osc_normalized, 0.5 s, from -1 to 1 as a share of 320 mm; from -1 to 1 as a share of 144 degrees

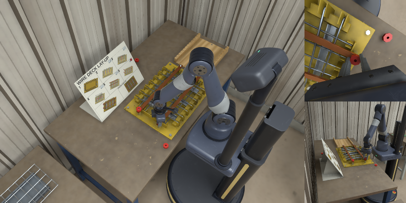R 349 148 913, 0 0 -100, -70 71 0, 29. Base. Camera -95 801 2220, 35 -46 -81, -80 -61 0

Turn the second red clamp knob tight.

[-0.001, 0.001, -0.001, 0.000, 0.000, 0.023, 0.21, 0.000, 0.000, 0.000]
